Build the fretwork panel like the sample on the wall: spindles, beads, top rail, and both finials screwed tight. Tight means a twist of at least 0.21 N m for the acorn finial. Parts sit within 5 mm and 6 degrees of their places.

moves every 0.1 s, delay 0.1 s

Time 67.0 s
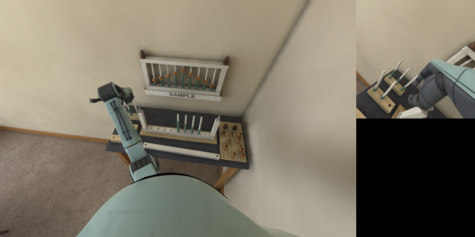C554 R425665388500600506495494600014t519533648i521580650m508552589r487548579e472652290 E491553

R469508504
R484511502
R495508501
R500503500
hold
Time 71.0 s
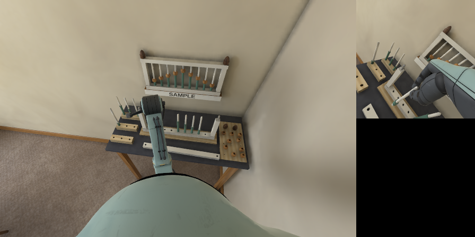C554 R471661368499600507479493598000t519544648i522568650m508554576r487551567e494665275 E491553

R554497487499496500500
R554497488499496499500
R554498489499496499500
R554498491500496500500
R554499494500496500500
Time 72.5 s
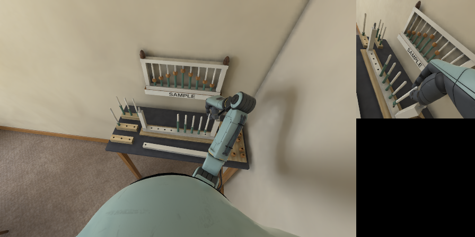C554 R548663370497600505462494592000t519544648i522568650m508554576r487551567e529658281 E491553

R503507505
R501505501
R499504500
R499503500
hold
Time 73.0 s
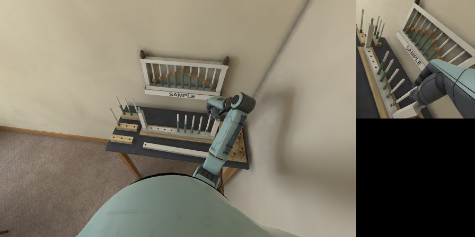C554 R549667373498600506462494592000t519544648i522568650m508554576r487551567e530658282 E491553

hold
hold
R501503499
R502507498
R501509498
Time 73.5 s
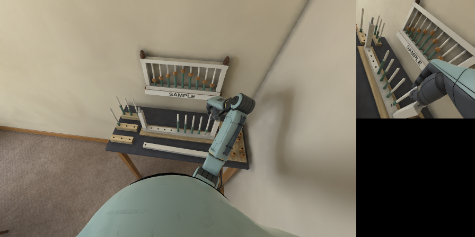C554 R550668372498600506462494592000t519544648i522568650m508554576r487551567e529658281 E491553

R500508499
R500505500
hold
hold
hold
R499505500
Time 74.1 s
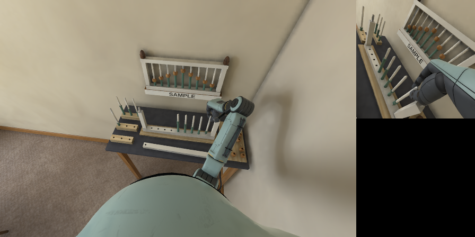C554 R550671372498600506462494592000t519544648i522568650m508554576r487551567e529659280 E491553

R499510500
R499510500
R500507500
R500504500
hold
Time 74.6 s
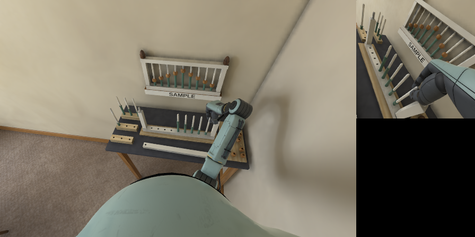C554 R550675372498600506462494592000t519544648i522568650m508554576r487551567e528660278 E491553

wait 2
R500501500t501505499i500496499
Rt500499500i500499500
Ri500501500
Rt500499500
Ri500501500
R500498500t501499500i500501500
R499487500t500495500i499505500m500500501r500500501
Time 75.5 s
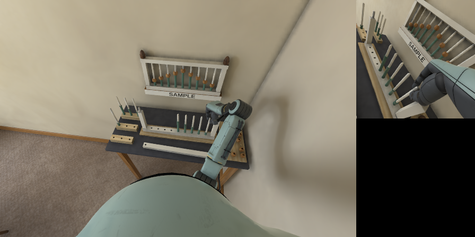C554 R550675372498600506462494592000t519542649i522570650m508554576r487551567e528661278 E491553

R497476501t500491500i499509500m500500502r500498506
R489480502t500492500m500499508r500497508
R478490503m500499506r500497508
R464495505500501500500m500497506r500499506
R452496507500502500500m500498505r500500504
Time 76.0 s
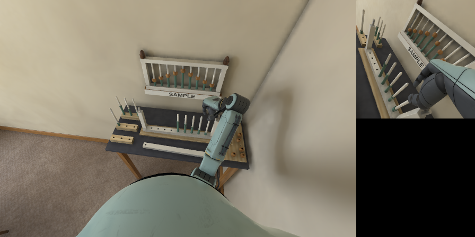C554 R542667373498600506462494592013t519533649i521579650m508552583r487548576e527659281 E491553

R446496507500502500500
R446496507
R447497507500502500500m500501502r500500501
R448496508
R447496508500502501500
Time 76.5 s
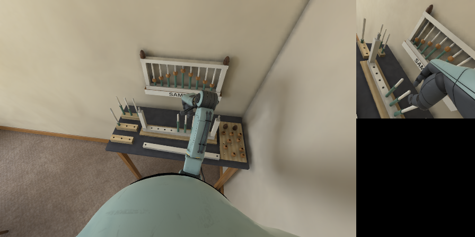C554 R513665377499600506466494594013t519533649i521579650m508551588r487548579e514662281 E491553

R447496507m499501501
R447496507500501500500m499501501
R447496508500502500500
R447497507
R447497507501502501500
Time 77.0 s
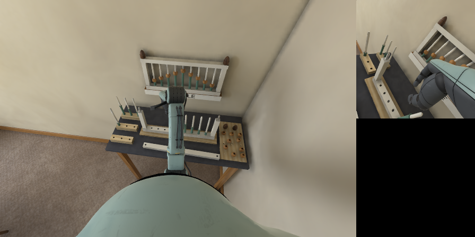C554 R484663381499600505469495595014t519533649i521579650m508552589r487548580e502661283 E491553

R447497507
R447498507500501500500
R447499507500502500500
R446500508
R447501507501501501500
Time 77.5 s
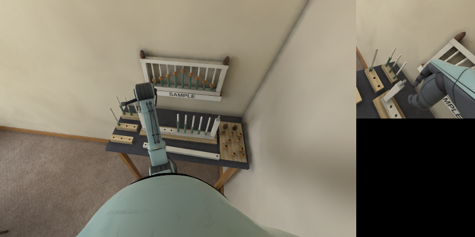C554 R454662385499600505473495596014t519533649i521579650m508552589r487548580e489658287 E491553

R447502507501502501500
R447503507
R447503507500501500500
R448504508500502500500
R448504508501502501500
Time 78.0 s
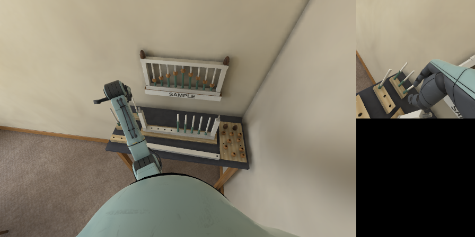C554 R424664389499600505476495597014t519533649i521579650m508552589r487548580e474652292 E491553

R450504507
R454505506501501500500
R467509504
R482512503
R494508502
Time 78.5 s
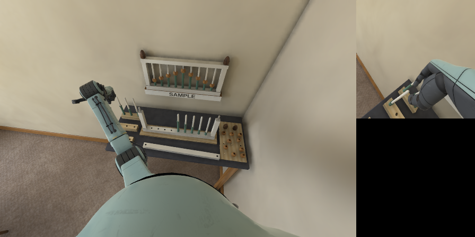C554 R401668391500600506478495597014t519533649i521579650m508552589r487548580e461643295 E491553

hold
hold
hold
R500508500t500502500i500497500
R500516501t500505500i500494500
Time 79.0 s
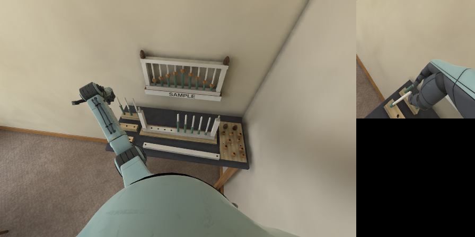C554 R400669392499600506478494597014t519533649i521579650m508552589r487548580e460643295 E491553

R500519501t500505500i500494500
R500516501t500505500i501494500
R500512500t500504500i501494500
R500507499t500504500i501494500
R500503499t500504500i500494500
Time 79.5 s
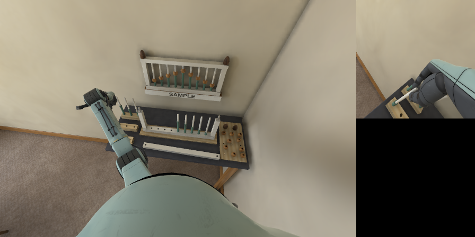C554 R400678392499600506478494597002t520540649i522570651m507552589r487548580e461644294 E491553

R500501500t500505500i501494500
Rt500502499i500497499
Rt500505498i501493497m500500498r500501498
Rt501510497i502490496m501500496r500500496
Rt501510497i502490496
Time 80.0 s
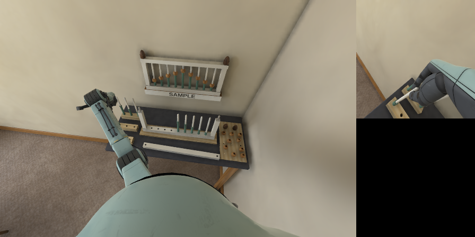C554 R400678392499600506478494597000t519542649i522566650m508552588r487549578e461645293 E491553

Rt502511497i502490496m500500496r500500496
Rm500500496r500500497
R501499500m500500496r500500497
R500494500i501489497m500500496r500501497
R500487500
